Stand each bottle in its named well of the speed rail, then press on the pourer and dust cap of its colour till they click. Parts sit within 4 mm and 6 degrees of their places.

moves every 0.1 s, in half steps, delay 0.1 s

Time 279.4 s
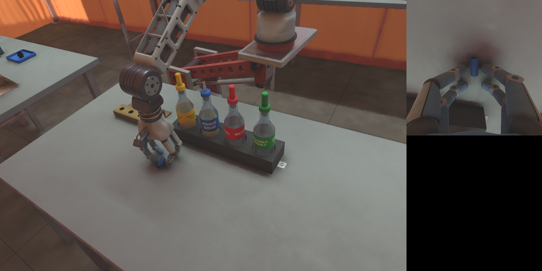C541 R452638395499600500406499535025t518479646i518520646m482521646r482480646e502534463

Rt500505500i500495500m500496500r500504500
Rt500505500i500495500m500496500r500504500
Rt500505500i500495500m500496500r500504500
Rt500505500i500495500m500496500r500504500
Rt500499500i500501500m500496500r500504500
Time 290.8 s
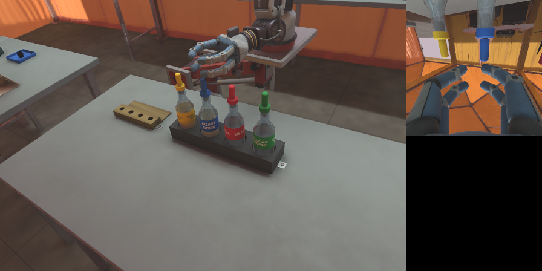C541 R486579414421499439561500421025t518480646i518521647m482520646r482481646e544491484

R500514500
R500518500
R500520500
R500524500
R500528500
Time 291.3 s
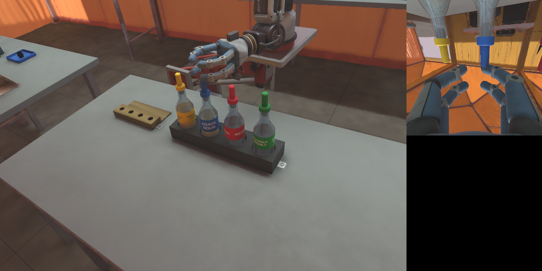C541 R486581414421498439561499421025t518480646i518521647m482520646r482481646e544493481

Ri500498499
R501526502i500499500
hold
hold
R500512500
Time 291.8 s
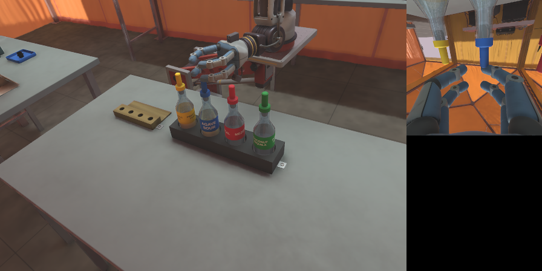C541 R486582414421497439561497421024t518480647i518520647m482520646r482481646e543494480

R500498500
R501488502
R500480500
R507482491
R513490484
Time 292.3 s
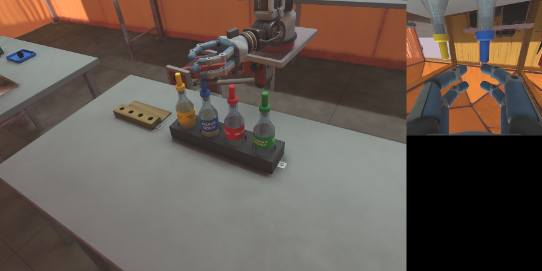C541 R486579414421499439561499421024t518480647i518520647m482520646r482481646e544491484

R515500482
R511508485
R507518491
R502526499
R500528500
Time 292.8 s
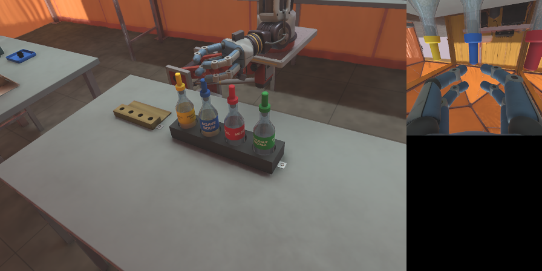C541 R489581411421499439561500421024t518480647i518520647m482520646r482481646e546492481

R500526500
R500514500
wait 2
Rt500502500i500498500m500499500r500501500
Rt500505500i500495500m500496500r500504500
hold
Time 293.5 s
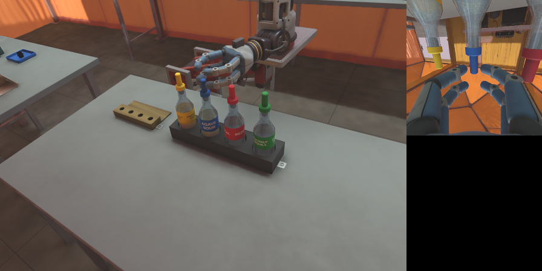C541 R489585411421499439561500421022t518481646i518519647m482519646r482481646e545496477

Rt500505500i500495500m500496500r500504500
Rt500505500i500495500m500496500r500504500
Rt500505500i500495500m500496500r500504500
Rt500499500i500500499m500496501r500504501
Ri500500499m500496500r500504500
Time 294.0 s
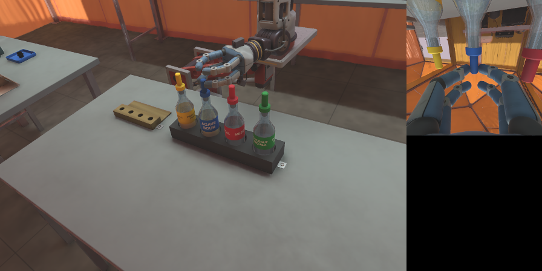C541 R489585411421499439561500421012t518486647i518515647m482513646r482487646e545496477

Rt500499499m500495500r500505500
Rm500495500r500506500
Rm500495500
Rm500495500r500505500
Rt500505499i500492498m500494497r500506497
